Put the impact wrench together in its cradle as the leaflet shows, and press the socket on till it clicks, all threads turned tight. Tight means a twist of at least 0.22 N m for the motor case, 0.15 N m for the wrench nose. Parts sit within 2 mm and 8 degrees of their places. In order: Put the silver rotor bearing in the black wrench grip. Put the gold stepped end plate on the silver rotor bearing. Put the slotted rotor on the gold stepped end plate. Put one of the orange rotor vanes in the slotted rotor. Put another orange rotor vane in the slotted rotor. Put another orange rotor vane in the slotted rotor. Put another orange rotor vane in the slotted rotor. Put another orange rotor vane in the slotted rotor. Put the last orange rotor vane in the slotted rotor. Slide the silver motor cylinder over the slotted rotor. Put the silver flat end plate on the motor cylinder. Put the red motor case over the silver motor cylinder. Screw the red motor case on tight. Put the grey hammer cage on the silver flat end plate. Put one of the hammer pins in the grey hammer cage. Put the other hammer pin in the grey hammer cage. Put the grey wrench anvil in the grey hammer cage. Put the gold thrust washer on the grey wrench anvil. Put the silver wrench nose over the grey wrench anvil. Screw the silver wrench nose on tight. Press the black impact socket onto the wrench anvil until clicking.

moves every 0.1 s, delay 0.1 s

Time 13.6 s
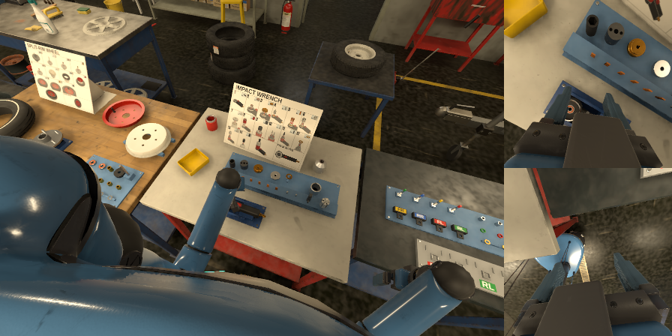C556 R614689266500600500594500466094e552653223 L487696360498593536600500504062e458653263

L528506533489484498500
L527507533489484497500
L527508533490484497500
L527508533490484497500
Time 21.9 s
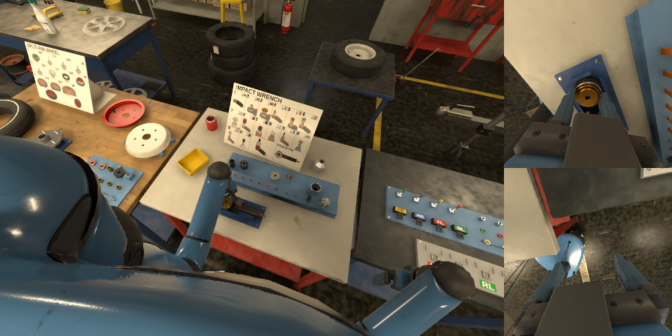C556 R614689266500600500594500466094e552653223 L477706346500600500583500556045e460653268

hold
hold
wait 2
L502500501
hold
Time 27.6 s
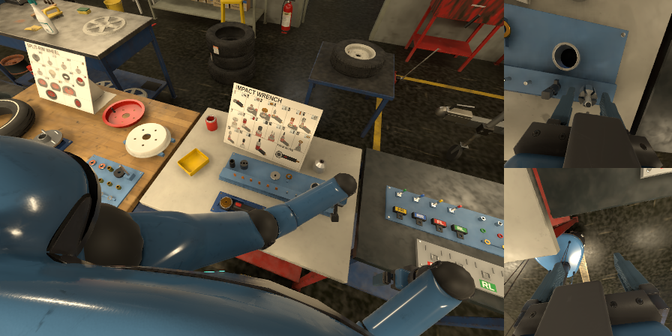C556 R614689266500600500594500466094e552653223 L580703344507598518594500465049e510632295

hold
L502502501500500500460
L502502501500500500468
hold
hold
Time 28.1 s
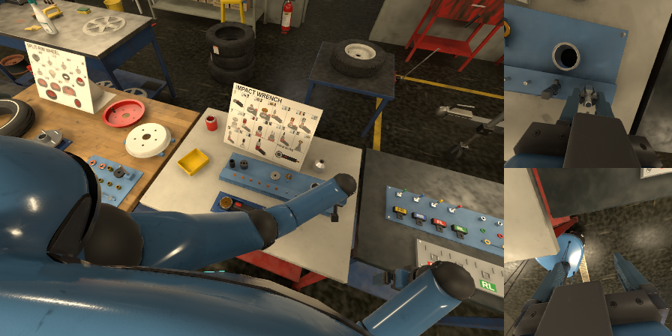C556 R614689266500600500594500466094e552653223 L580703344507598518594500465032e510632294

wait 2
L502488501
L501473501
L495465501
L486464501
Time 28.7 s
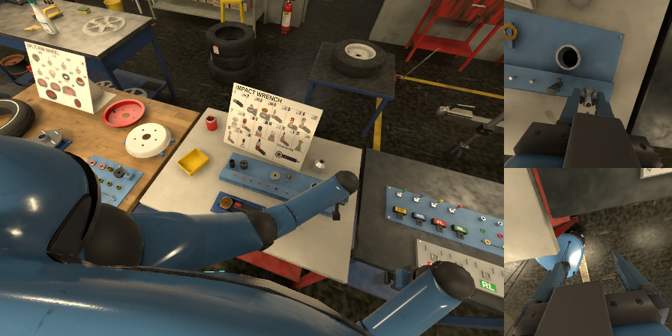C556 R614689265500600500594500466094e552653223 L580697344507598518593500465032e509633294

L474467501
L463473502
L453482502
L446489502
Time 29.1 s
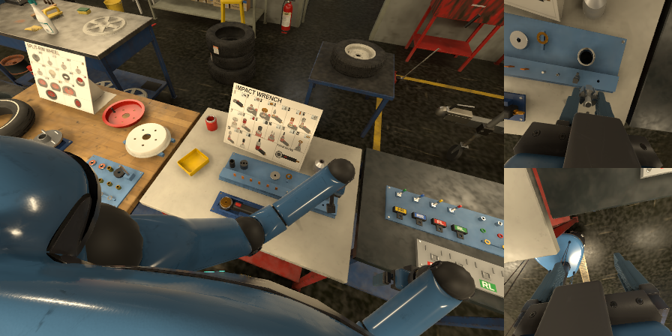C556 R614689266500600500594500466094e552653223 L569682344508598519593499464032e500639292

L443496501
L443500501
L442503502
L442505502
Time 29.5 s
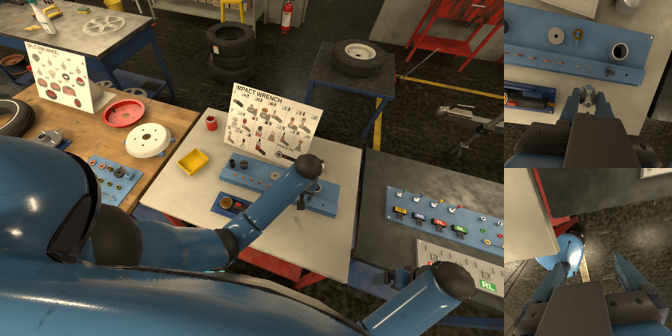C556 R614689266500600500594500466094e552653223 L544678345508598518593499464032e484648286

L443506501
L443507501
L443509502
L442510502
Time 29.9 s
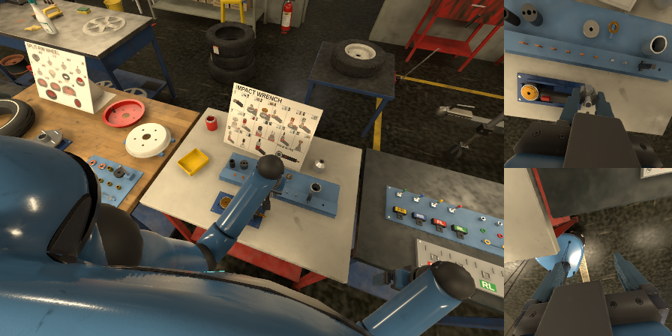C556 R614689266500600500594500466094e552653223 L518680345508598518593499464032e469652277

L442511501
L444512501
L450514501
L458515501
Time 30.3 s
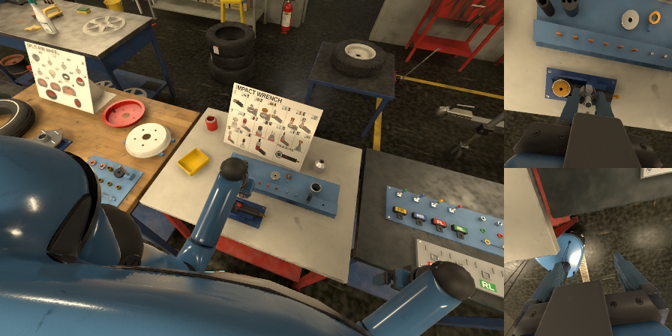C556 R614689266500600500594500466094e552653223 L493685345508598518593499464032e460653266

L470516501
L481517501
L491513501
L498508501
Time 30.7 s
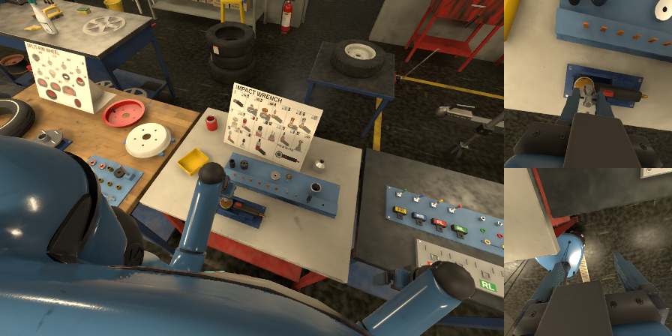C556 R614689266500600500594500466094e552653223 L478691346508598518593499464032e458653260

L501505501
L502503501
hold
hold
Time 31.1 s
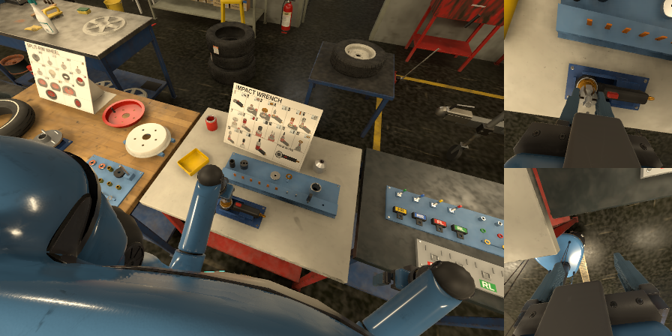C556 R614689266500600500594500466094e552653223 L477694346507598518594500465032e458653259

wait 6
L501501500
L501502500
L501504500
L501505500
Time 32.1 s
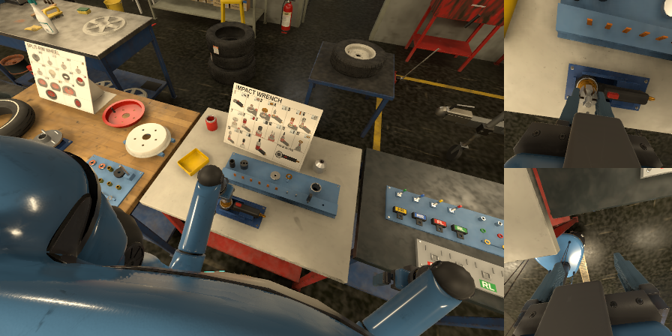C556 R614689266500600500594500466094e552653223 L477694346507598518594500465032e458653259

L501505500
L501504500
hold
hold
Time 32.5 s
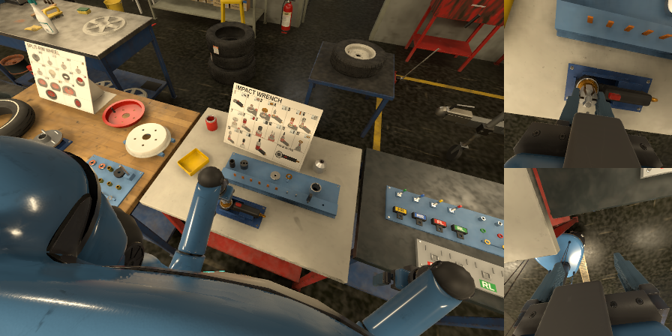C556 R614689266500600500594500466094e552653223 L477696346507598518594500465032e458653258

L502500501
hold
L502502501
L501507500
L501509500
L502508500
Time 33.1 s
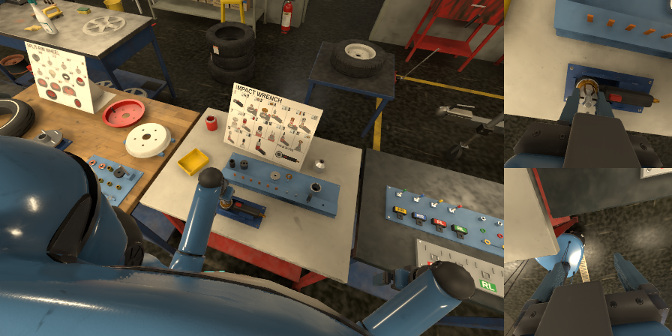C556 R614689266500600500594500466094e552653223 L477698346507598518594500465032e458653258

L502505501500500500510
L501502501500500500505
hold
hold
hold
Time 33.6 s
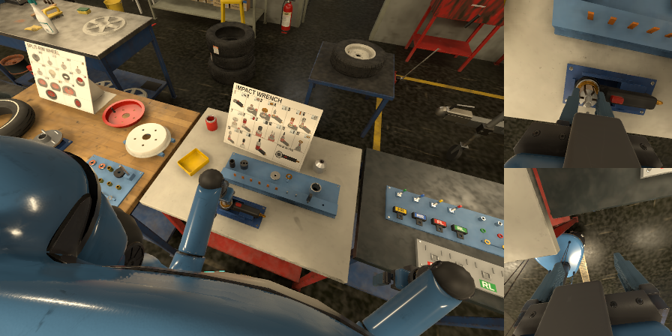C556 R614689266500600500594500466094e552653223 L477700346507598518594500465032e458653258

hold
hold
hold
hold
hold
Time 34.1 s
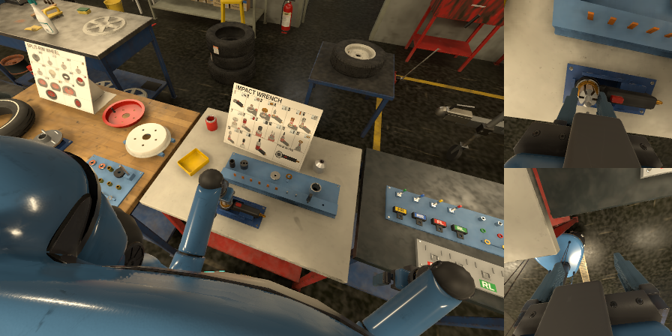C556 R614689266500600500594500466094e552653223 L477699346507598518594500465037e458653258

L502491500
L502481500
L502476501
L501476502500499501480
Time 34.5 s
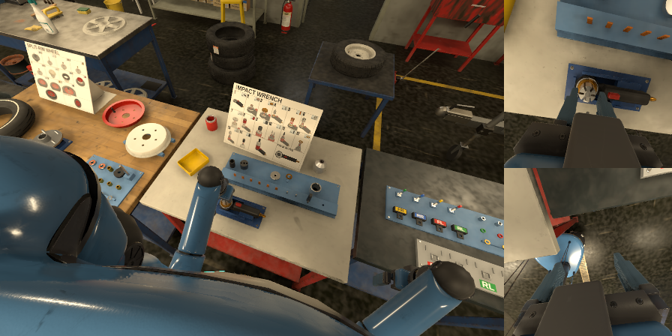C556 R614689266500600500594500466094e552653223 L477694346507598519594500465037e458653258

L502481505499495501500
L503489509498489500500
L504496516498481500500
L505500522497474501500
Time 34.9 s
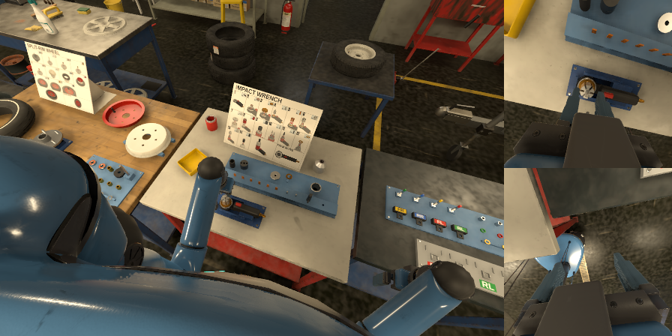C556 R614689266500600500594500466094e552653223 L477686349505598518597500476025e459653263

L506503528495467501500
L506507531495462499500
L506510533495459499500
L506512532495459498500
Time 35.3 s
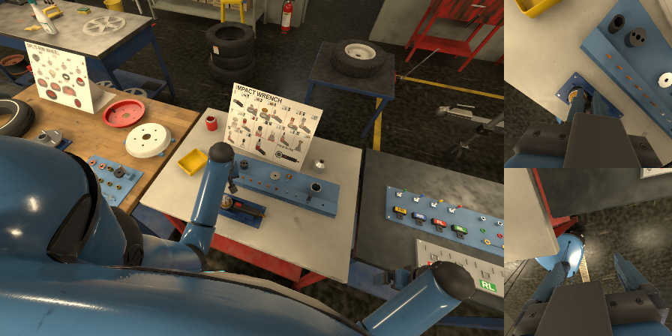C556 R614689266500600500594500466094e552653223 L479688361497599511596500529017e463652278

L507514532496459497500
L506515531497460497500
L506514528498465497500
L505513524498470497500
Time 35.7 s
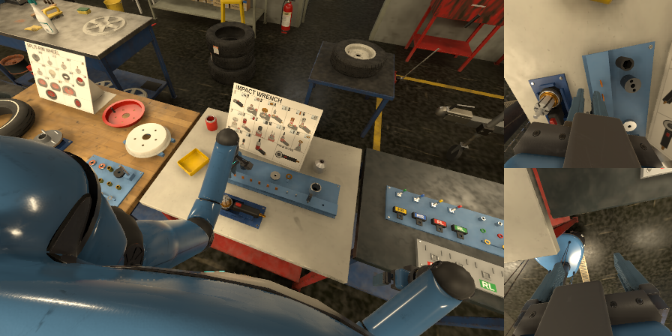C556 R614689266500600500594500466094e552653223 L482694374497600502562500579017e467648295

L504512518499478497500
L503511512500486498500
L502508505500493499500
L502505502
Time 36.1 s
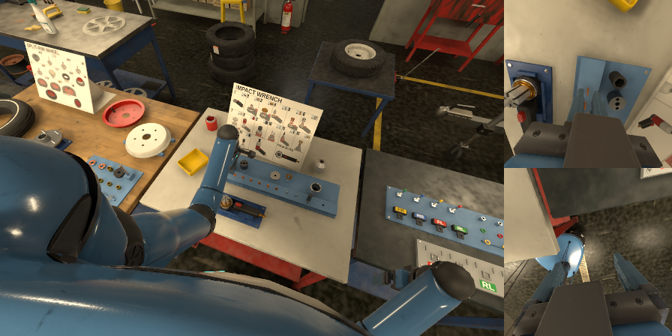C556 R614689265500600500594500466094e552653223 L483699381500600500535500594017e468644304

L501505501
hold
L501502501
L501502500
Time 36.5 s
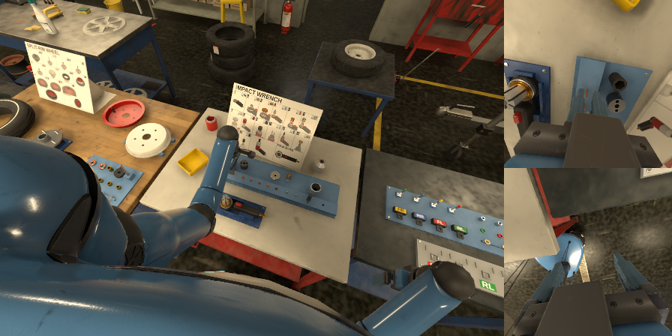C556 R614689266500600500594500466094e552653223 L482700381500600500535500594017e468644304

hold
hold
hold
L502510500
L502518500500499500500
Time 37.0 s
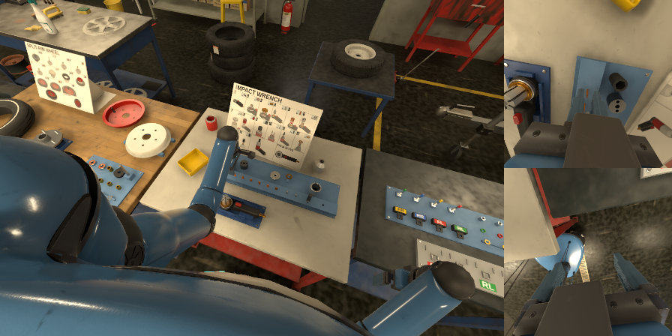C556 R614689266500600500594500466094e552653223 L482701381500600500535500594017e468645303

L501514500
L501506501
hold
hold
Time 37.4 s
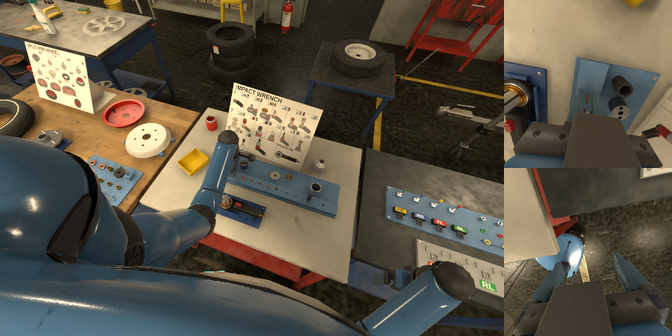C556 R614689266500600500594500466094e552653223 L482706381500600500535500594017e468645303

L501500500500500501483
hold
hold
hold
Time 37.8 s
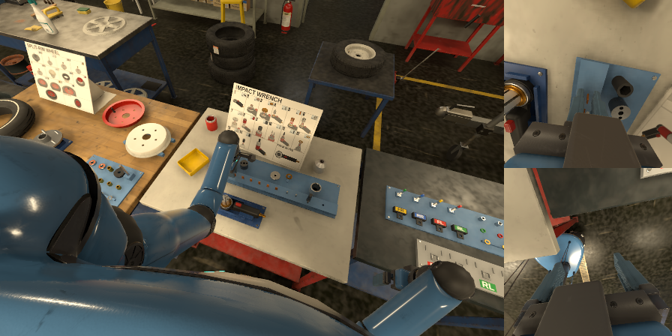C556 R614689266500600500594500466094e552653223 L482706381500600500535500594013e468645303

hold
hold
L501501501
hold
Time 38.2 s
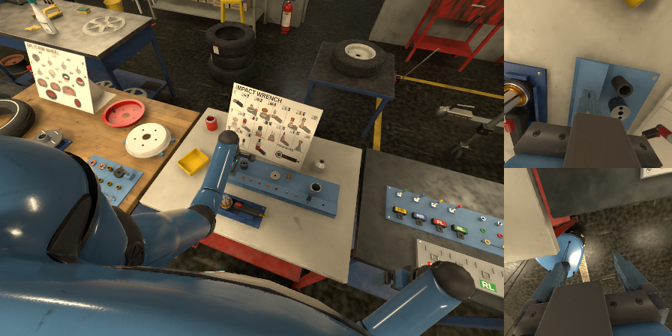C556 R614689266500600500594500466094e552653223 L482706381500600500535500594002e468645303

hold
R501499501 L502499501
R502493501e496491496 L502493501e497493498
R502487500e496483496 L501486500e497485498
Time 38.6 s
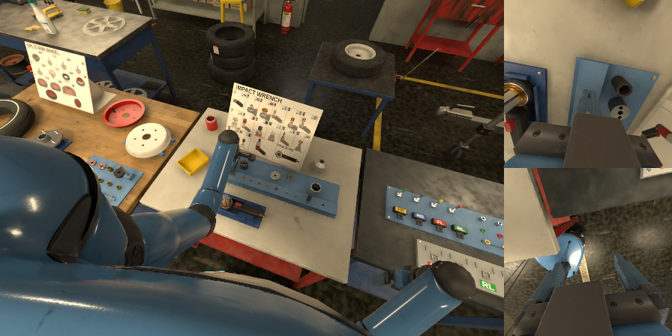C556 R614689266500600500594500466094e552653223 L483705381500600500535500594002e468645303

R501487500e495482496 L501485500e497484498
R501492500e495488496 L501491500e497490498
hold
hold
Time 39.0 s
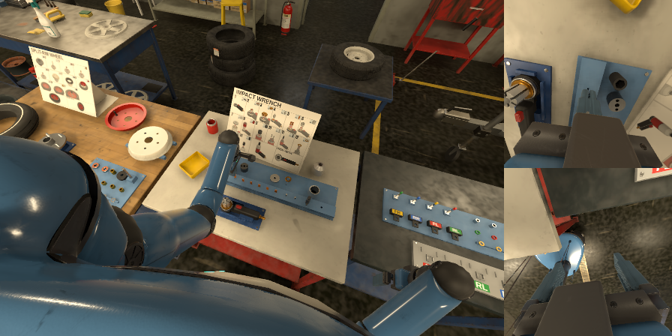C556 R614690266500600500594500466094e552653223 L483706381500600500535500594002e468645303

hold
hold
hold
L499495494
